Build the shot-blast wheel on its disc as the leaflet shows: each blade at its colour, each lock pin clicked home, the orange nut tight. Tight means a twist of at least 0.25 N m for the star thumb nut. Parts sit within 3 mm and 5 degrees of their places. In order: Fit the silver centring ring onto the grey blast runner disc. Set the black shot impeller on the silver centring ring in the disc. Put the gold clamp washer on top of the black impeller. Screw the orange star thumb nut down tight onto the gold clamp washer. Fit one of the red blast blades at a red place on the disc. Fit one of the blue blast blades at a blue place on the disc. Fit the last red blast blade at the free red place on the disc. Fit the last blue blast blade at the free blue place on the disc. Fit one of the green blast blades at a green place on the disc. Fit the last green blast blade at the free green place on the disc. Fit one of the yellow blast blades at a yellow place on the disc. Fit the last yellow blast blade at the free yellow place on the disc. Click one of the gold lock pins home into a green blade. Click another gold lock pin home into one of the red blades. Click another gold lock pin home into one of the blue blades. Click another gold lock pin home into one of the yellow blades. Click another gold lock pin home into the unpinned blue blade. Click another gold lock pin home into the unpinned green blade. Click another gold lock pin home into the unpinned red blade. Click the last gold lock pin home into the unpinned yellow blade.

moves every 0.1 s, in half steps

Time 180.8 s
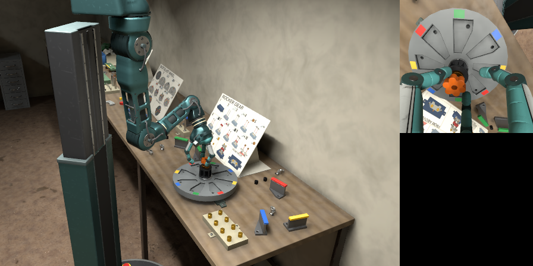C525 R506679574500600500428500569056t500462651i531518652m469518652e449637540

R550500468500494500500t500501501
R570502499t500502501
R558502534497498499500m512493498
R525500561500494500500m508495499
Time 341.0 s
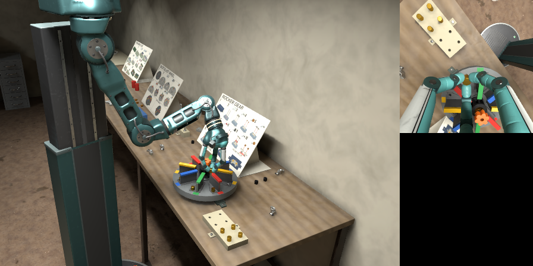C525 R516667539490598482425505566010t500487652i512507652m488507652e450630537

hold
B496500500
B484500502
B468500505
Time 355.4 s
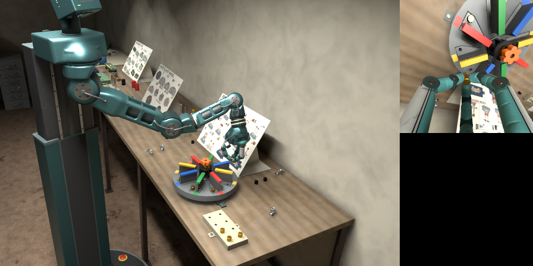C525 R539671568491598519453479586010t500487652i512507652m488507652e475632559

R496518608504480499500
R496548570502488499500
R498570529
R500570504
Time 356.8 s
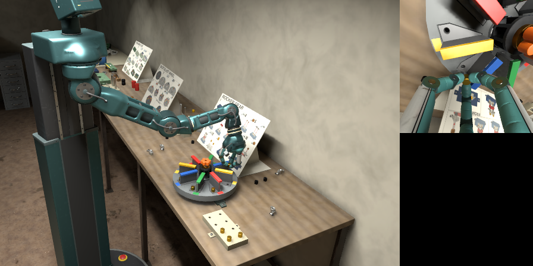C525 R538688585490598519445479581010t500487652i512507652m488507652e472634567

Ri486491492m514490491
Rm514490491
Ri486491491m514490491
R500506500t500516491i481488487m520487486
R499520498t500517491i479487486m521486485
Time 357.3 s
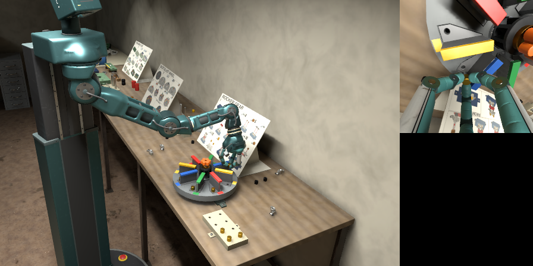C525 R538689584490598519445479581010t500487652i512507652m488507652e472635567

R499528496t500517490i479487485m521486484
R501524497i479487485m521486484
R500520500i479487486m521486485
R499518503500500500500m521486485
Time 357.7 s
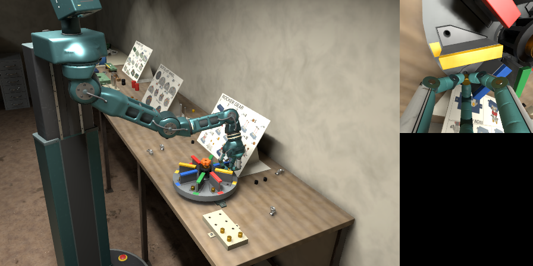C525 R538694584490598519445479581010t500487651i512507651m488507652e471635566

R497518503m521486485
R496518501i479487485m521486485
R498522501i479487485m521486485
R498522501i479487486m521486485
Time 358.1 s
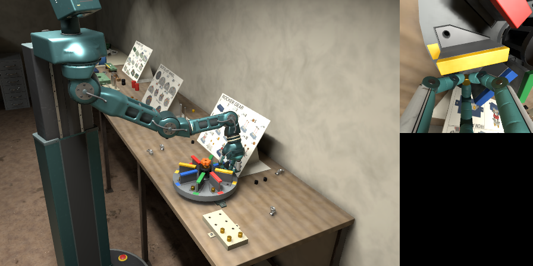C525 R538697584491598519445479581009t500487651i512507651m488507651e471635566

R496522501i480487486m521486485
Ri480487486m521486485
Ri480487486m521485485
Ri480487486m521485485
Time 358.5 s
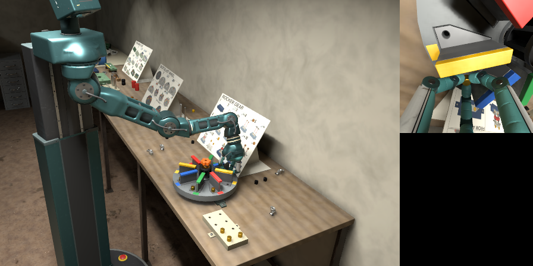C525 R538698584491598519445479581009t500488651i512507651m488507652e472635566

Ri479487486m521485485
R498512501t500508496i489493494m511492494
R498508501t500501500i499500500m501500500
R498504501t500499500i501500500m499500500
R498500501t500499500i501501500m499501500
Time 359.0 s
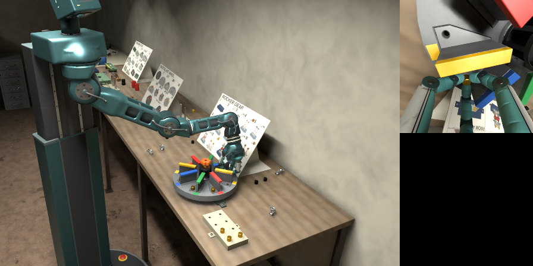C525 R538698584490598519445479581012t500487651i513507652m487508652e471635567

R497488499t500498499i501501499m499501499
R500468494501500502500t500497500i502501500m499501500
R502442493i502501500m499501499
R501424497t500498501i502501500m498501500
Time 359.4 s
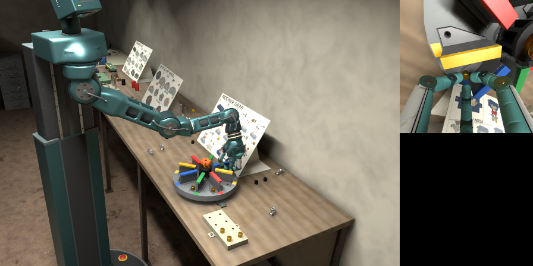C525 R538691583489598519445478581017t500484651i515508652m485509652e472635566

R499408498t500498501i502501500m498501500
R499392496t500497501i502501501m498501501
R500392477498502501500i502501501
R500406442497506499500
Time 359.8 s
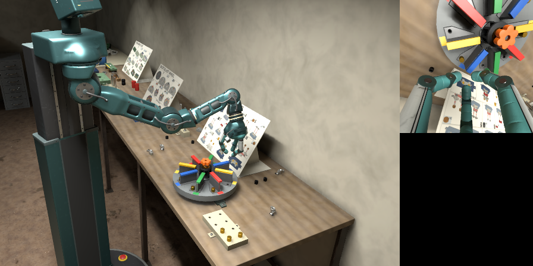C525 R538669581490598519446479581022t500481652i517510652m483510652e475630566

R501438412499510498500
R502480390500514500500
R497510379499518503500
R493524379497520503500
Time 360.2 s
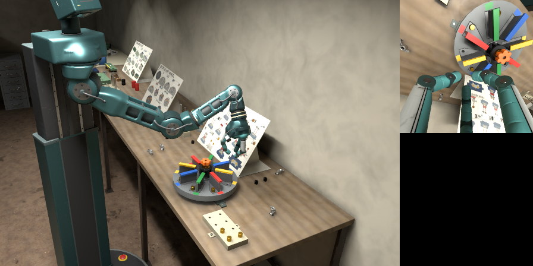C525 R539662559493598519454480587023t500480652i517510652m483510653e476631554

R486530383496520501500
R480532384498520501500
R477532382498520501500
R476534385498522501500
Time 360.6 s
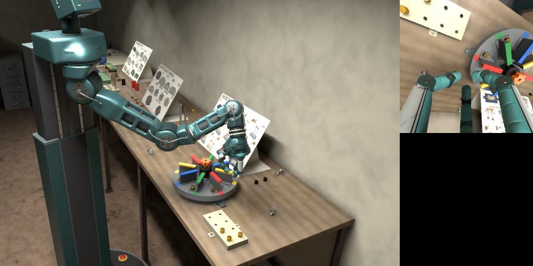C525 R536668536494598519467480592023t500480652i517510652m483510653e474638540

R472538386498522501500
R471540389498522501500
R471546393498520501500
R470558398497520499500
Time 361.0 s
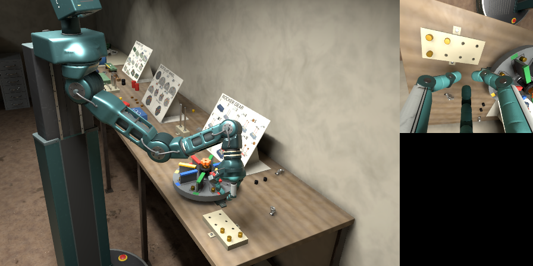C525 R530678508497598519484481597023t500480652i517510652m483510653e469642528

R475568417497516499500
R484578446497510499500
R493578475
R498566494
